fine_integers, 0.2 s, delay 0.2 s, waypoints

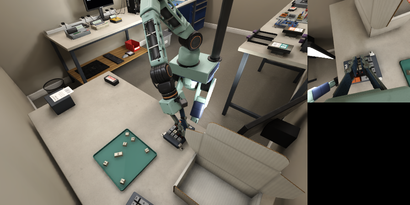R 497 226 55, 7 47 -88, 99 -13 1, 13. Base. Camera 888 382 642, -55 -45 -70, -58 81 -7
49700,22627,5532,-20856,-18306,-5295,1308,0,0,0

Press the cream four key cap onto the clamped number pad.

49689,22605,4526,-20968,-18183,-5383,727,-23,6,1
